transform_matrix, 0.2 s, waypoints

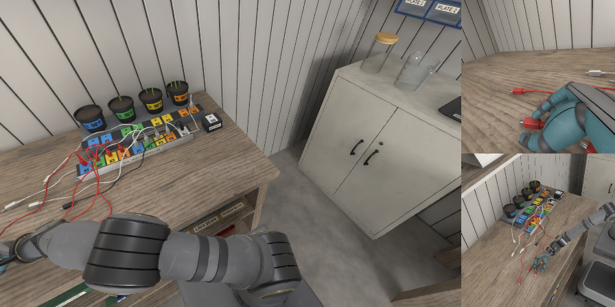R 384 560 20, -27 78 -56, 94 33 0, 14, tips 13 21 104, 13 58 105, 5 37 62. Base. Head -30 49. Camera 7 120 571, 57 -34 -75, -51 -86 0
matrix: -0.184 0.945 -0.271 0.384 0.527 0.327 0.785 0.560 0.830 0.002 -0.558 0.020; gripper: 0.014; thumb: 0.013 0.021 0.104; index: 0.013 0.058 0.105; middle: 0.005 0.037 0.062
base: 0.000 0.000 0.000
head: -0.532 0.849

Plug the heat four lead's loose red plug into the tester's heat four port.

matrix: -0.182 0.945 -0.273 0.389 0.529 0.328 0.783 0.561 0.829 -0.002 -0.559 0.027; index: 0.012 0.057 0.105
